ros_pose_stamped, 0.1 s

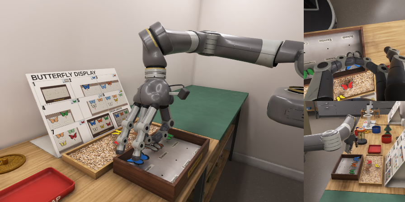R 394 442 913, -16 15 -98, 12 98 14, 0, tips 0 -10 158, 30 94 176, 0 7 160, -30 95 177. Base. Camera 132 819 1156, 57 -78 -26, -80 -60 5
pose: {position: {x: 0.3939, y: 0.4419, z: 0.9131}, orientation: {x: -0.053, y: -0.992, z: -0.073, w: 0.084}}
gripper: {position: 0.0000}
thumb: {thumb_x: 0.0000, thumb_y: -0.0099, thumb_z: 0.1577}
index: {index_x: 0.0303, index_y: 0.0942, index_z: 0.1759}
middle: {middle_x: 0.0000, middle_y: 0.0070, middle_z: 0.1597}
ring: {ring_x: -0.0303, ring_y: 0.0946, ring_z: 0.1765}
base: {forward: 0.0000, left: 0.0000, turn_left: 0.000}

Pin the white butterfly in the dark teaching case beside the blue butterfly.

pose: {position: {x: 0.3809, y: 0.4365, z: 0.9094}, orientation: {x: -0.053, y: -0.986, z: -0.021, w: 0.154}}
thumb: {thumb_x: 0.0000, thumb_y: -0.0031, thumb_z: 0.1533}
middle: {middle_x: 0.0000, middle_y: -0.0024, middle_z: 0.1540}
ring: {ring_x: -0.0303, ring_y: 0.0950, ring_z: 0.1761}
base: {forward: 0.0001, left: 0.0000, turn_left: 0.000}
